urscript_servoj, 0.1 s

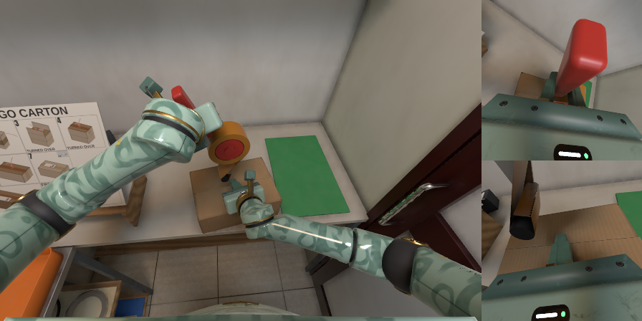R joints 34 17 -77 90 -9 -59 -89, 481 21 118, 82 32 -48, 36 -93 0, 0. L joints 49 22 -55 128 58 -133 -46, 475 89 371, 79 -2 -61, 24 -90 36, 22. Torso joints 476. Base. Head 0 50. Camera 103 0 689, 64 0 -77, 0 -100 0
servoj([0.5869, 0.2916, -1.3489, 1.5650, -0.1496, -1.0359, -1.5526]) # right
rq_move(255) # right
servoj([0.8633, 0.3884, -0.9541, 2.2327, 1.0174, -2.3210, -0.7965]) # left
rq_move(204) # left
set_torso([0.476])
set_base([0.000, 0.000, 0.0000])
set_head([-0.0010, 0.8790])

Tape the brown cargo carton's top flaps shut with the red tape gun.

servoj([0.5903, 0.2854, -1.3530, 1.5450, -0.1356, -1.0265, -1.5569]) # right
servoj([0.9357, 0.1956, -1.0310, 2.0385, 0.9824, -2.3609, -0.7792]) # left
rq_move(255) # left
set_base([0.000, 0.000, -0.0001])
